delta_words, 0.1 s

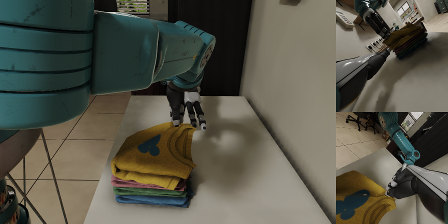R 21 276 524, 0 100 3, 1 -3 100, 0, tips 15 39 126, 21 50 125, 5 49 126. L 67 378 658, -1 94 -34, -16 33 93, 29, tips 55 -104 74, 27 -143 97, 4 -154 101. Base. Camera 1152, 0 44 90, 100 0 0

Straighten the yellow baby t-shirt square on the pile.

R down 2 away 1t501518494i498490496m500495497 L right 0 open 1t501500500i500500499 B500500500
